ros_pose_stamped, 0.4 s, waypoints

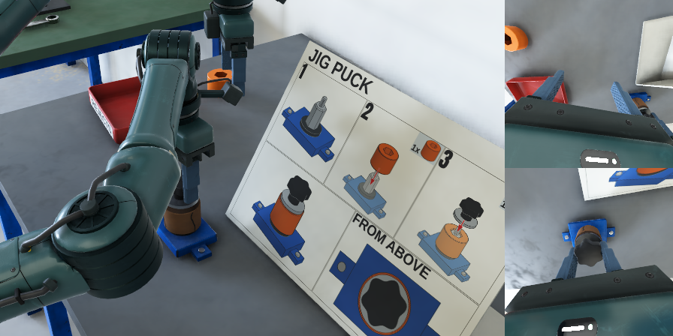R 419 98 944, 1 0 -100, 54 -84 0, 41. L 520 325 998, 0 0 -100, 8 -100 0, 88. Base. Camera 416 -657 1520, 11 80 -59, 99 -13 2
right_pose: {position: {x: 0.4190, y: 0.0980, z: 0.9436}, orientation: {x: 0.959, y: 0.282, z: 0.003, w: 0.000}}
right_gripper: {position: 0.0413}
left_pose: {position: {x: 0.5198, y: 0.3255, z: 0.9981}, orientation: {x: -0.999, y: -0.041, z: 0.000, w: 0.000}}
left_gripper: {position: 0.0880}
base: {forward: 0.0000, left: 0.0000, turn_left: 0.000}

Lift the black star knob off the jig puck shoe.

right_pose: {position: {x: 0.4188, y: 0.0976, z: 0.9452}, orientation: {x: 0.926, y: 0.378, z: 0.003, w: -0.001}}
right_gripper: {position: 0.0317}
left_pose: {position: {x: 0.5195, y: 0.3253, z: 0.9981}, orientation: {x: -0.999, y: -0.041, z: 0.000, w: 0.000}}
base: {forward: 0.0001, left: 0.0000, turn_left: 0.000}
